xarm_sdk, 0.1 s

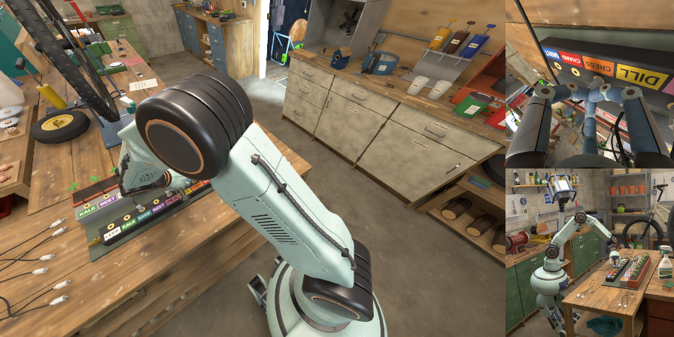R 501 124 956, 33 -54 -77, 59 76 -28, 0, tips 0 -9 133, 4 3 131, -8 6 134. Base. Camera 34 165 1510, 50 -37 -78, -60 -80 0
arm.set_servo_cartesian([500.9, 124.4, 955.5, -160.1, 34.9, 153.8])
arm.set_gripper_position(0)
arm.move_thumb(0.0, -8.8, 133.2)
arm.move_index(3.7, 3.1, 131.2)
arm.move_middle(-8.4, 6.2, 133.6)
base.move(0.0, 0.0, 0.0)

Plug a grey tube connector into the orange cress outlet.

arm.set_servo_cartesian([500.9, 124.4, 954.5, -160.1, 34.9, 153.8])
arm.move_thumb(0.0, 3.1, 124.3)
arm.move_index(-7.7, -4.7, 120.6)
arm.move_middle(7.5, -3.9, 119.4)
